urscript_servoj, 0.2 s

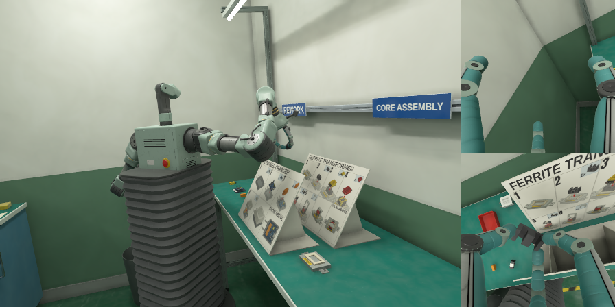R joints 103 113 -56 129 -148 153 -50, 200 -559 329, 31 -24 -92, -95 -2 -32, 35, tips 0 -42 146, 14 8 146, -15 9 146. L joints -8 38 27 144 -142 59 -103, 448 315 271, 94 -33 -7, -33 -94 -5, 142, tips 0 82 147, 71 -41 147, -71 -41 147. Torso joints 353. Base. Camera -1048 -1073 520, 82 54 -16, 54 -84 -9
servoj([1.8003, 1.9677, -0.9857, 2.2457, -2.5868, 2.6637, -0.8776]) # right
rq_move(193) # right
set_thumb([0.000, -0.042, 0.146]) # right
set_index([0.014, 0.008, 0.146]) # right
set_middle([-0.015, 0.009, 0.146]) # right
servoj([-0.1355, 0.6714, 0.4715, 2.5101, -2.4701, 1.0273, -1.8023]) # left
rq_move(0) # left
set_thumb([0.000, 0.082, 0.147]) # left
set_index([0.071, -0.041, 0.147]) # left
set_middle([-0.071, -0.041, 0.147]) # left
set_torso([0.353])
set_base([0.000, 0.000, 0.0000])

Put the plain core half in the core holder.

servoj([1.6851, 2.1502, -0.9249, 2.1622, -2.5114, 2.5266, -0.7610]) # right
rq_move(219) # right
set_thumb([0.000, -0.033, 0.145]) # right
set_index([0.004, 0.003, 0.141]) # right
set_middle([-0.006, 0.001, 0.141]) # right
servoj([-0.1342, 0.6708, 0.4685, 2.5078, -2.4717, 1.0265, -1.8032]) # left
set_base([0.000, 0.000, 0.0003])
